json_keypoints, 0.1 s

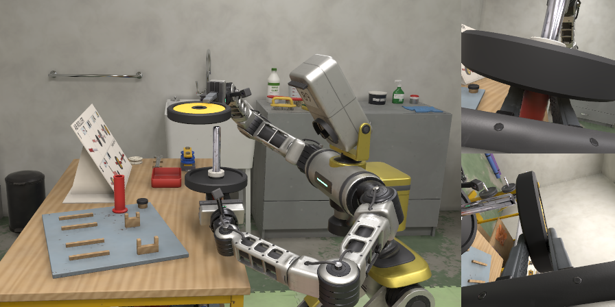R 432 -91 370, 45 89 -5, 2 5 100, 26. L 423 1 153, -6 -96 26, -100 6 0, 33. Base. Camera 711 1316 618, -23 -94 -26, -97 23 2
{"right": {"points": [378.1, -198.4, 376.3, 431.6, -92.5, 347.1, 432.6, -90.3, 392.9]}, "left": {"points": [430.4, 116.4, 122.1, 396.7, 2.4, 153.0, 449.2, -1.0, 152.8]}, "base": [0.0, 0.0, 0.000]}

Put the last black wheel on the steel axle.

{"right": {"points": [358.2, -186.3, 365.0, 402.8, -75.0, 353.8, 402.8, -74.8, 374.0]}, "left": {"points": [430.1, 116.1, 122.7, 412.1, 1.1, 153.8, 433.4, -0.3, 153.8]}, "base": [0.1, 0.0, 0.000]}
